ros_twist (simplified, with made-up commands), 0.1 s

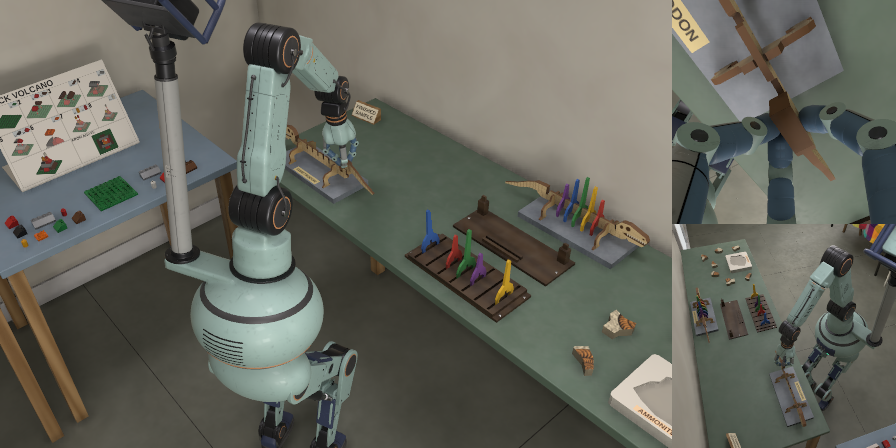R 373 -17 95, 9 -4 -99, 12 -99 5, 10, tips 0 -11 145, 18 10 146, -7 1 144. Base. Camera -1156 -811 1282, 68 37 -64, 44 -90 -5

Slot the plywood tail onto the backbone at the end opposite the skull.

twist: {linear: {x: 0.004, y: 0.003, z: -0.028}, angular: {x: 0.00, y: 0.00, z: 0.00}}
gripper: {position: 0.000}
thumb: {thumb_x: 0.000, thumb_y: 0.000, thumb_z: 0.000}
index: {index_x: 0.000, index_y: 0.000, index_z: 0.000}
middle: {middle_x: 0.000, middle_y: 0.000, middle_z: 0.000}
cmd_vel: {linear: {x: 0.000, y: 0.000}, angular: {z: 0.00}}
